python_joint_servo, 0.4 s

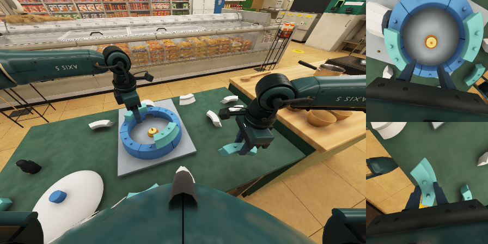R joints 111 54 -111 131 -83 80 -18, 336 -193 130, 0 -1 -100, 100 3 0, 32. L joints 106 42 -105 100 -79 83 -6, 470 185 148, 0 0 -100, -89 -46 0, 54. Torso joints 370. Base. Head 0 46. Camera 110 0 480, 70 0 -72, 0 -100 0
right.servo_j([1.938, 0.949, -1.930, 2.289, -1.449, 1.398, -0.307])
right.gripper.move(0.032)
left.servo_j([1.844, 0.727, -1.838, 1.741, -1.384, 1.457, -0.112])
left.gripper.move(0.054)
torso.move(0.370)
base.move(0.000, 0.000, 0.000)
head.move(0.000, 0.799)

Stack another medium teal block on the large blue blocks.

right.servo_j([1.945, 0.851, -1.925, 2.115, -1.399, 1.394, 0.202])
right.gripper.move(0.000)
left.servo_j([1.859, 0.748, -1.811, 2.080, -1.404, 1.429, -0.207])
torso.move(0.371)
